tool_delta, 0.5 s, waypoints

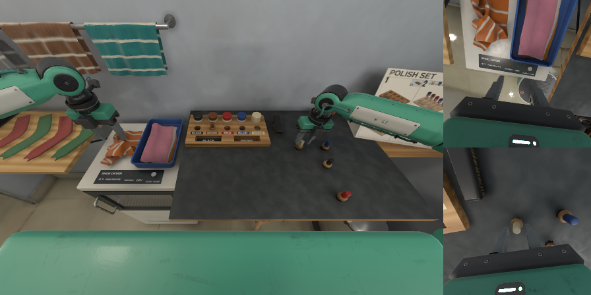R 352 487 414, 0 100 -1, 100 0 0, 36. L -380 382 349, 0 100 0, 100 0 0, 58. Base. Head 0 52. Camera 1392, 0 79 61, 100 0 0

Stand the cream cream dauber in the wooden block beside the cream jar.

R499501511 L500500500 B500500500
